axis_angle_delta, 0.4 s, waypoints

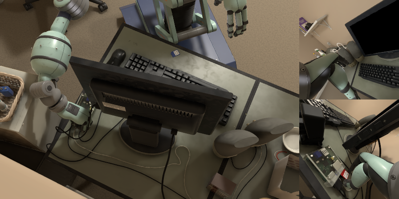R 584 -620 29, 24 -17 -95, 53 85 -2, 10, tips 16 29 124, 15 65 126, 7 44 69, -10 41 61. L 506 -92 329, 0 0 -100, -100 0 0, 96, tips 15 12 123, 21 -106 124, 4 -106 125, -13 -107 122. Camera 1006 -490 1240, -34 10 -94, 33 94 -2

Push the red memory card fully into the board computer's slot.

right position: -0.2 0.2 0.0; rotation: -0.05 0.02 1.00 1.0; gripper: 0.0; thumb: 0.0 0.4 -0.1; index: 0.0 -0.4 -0.1; middle: 0.0 0.0 0.0; ring: 0.0 0.0 0.0
left position: 0.0 -0.1 0.0
